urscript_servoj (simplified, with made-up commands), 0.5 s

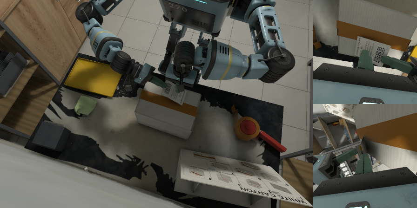R joints 95 32 -78 97 119 -42 36, 492 41 957, -8 90 -42, 3 -42 -91, 0. L joints 116 30 -84 106 85 -96 80, 492 109 970, 11 3 -99, 9 -100 -2, 0. Torso joints 412. Base. Camera 883 200 1727, -35 -18 -92, -41 91 -2
right: servoj([1.6530, 0.5640, -1.3580, 1.6919, 2.0841, -0.7357, 0.6332])
right: rq_move(255)
left: servoj([2.0227, 0.5237, -1.4671, 1.8432, 1.4839, -1.6703, 1.3945])
left: rq_move(255)
set_torso([0.412])
set_base([0.000, 0.000, 0.0000])

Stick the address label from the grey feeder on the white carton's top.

right: servoj([1.5710, 0.5806, -1.3410, 1.6598, 2.0881, -0.7483, 0.5375])
left: servoj([1.9849, 0.4746, -1.4869, 1.8218, 1.4349, -1.6382, 1.4129])
left: rq_move(254)
set_base([0.000, 0.000, 0.0001])
